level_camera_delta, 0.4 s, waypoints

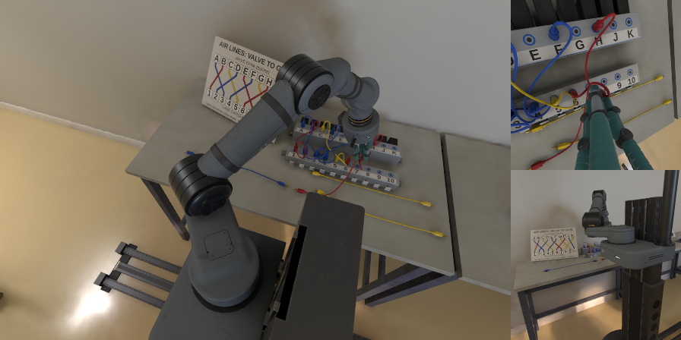R 373 687 546, 36 93 6, 91 -36 18, 17. Base. Camera 797, 0 82 57, 100 0 0

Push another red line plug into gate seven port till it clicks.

R499515504501500500483 B500500500
